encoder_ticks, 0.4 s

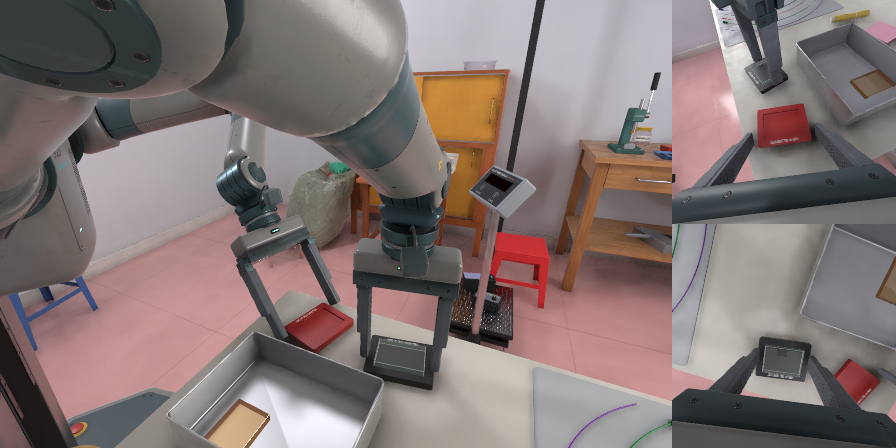R joints -42 122 23 111 106 -61 -11, 518 -457 27, 0 0 -100, -71 71 0, 88. L joints 104 -9 -112 108 -123 39 -114, 445 -300 20, 19 -58 -79, -95 -31 0, 112. Torso joints 553. Camera 264 -743 385, 44 81 -39, 88 -48 -2
1571,3436,2306,3307,3251,1355,1927,88,3229,1945,772,3277,652,2497,752,112,553

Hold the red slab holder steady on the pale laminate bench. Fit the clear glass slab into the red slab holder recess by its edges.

1574,3435,2304,3313,3244,1358,1934,77,3226,1946,773,3279,642,2501,757,104,553
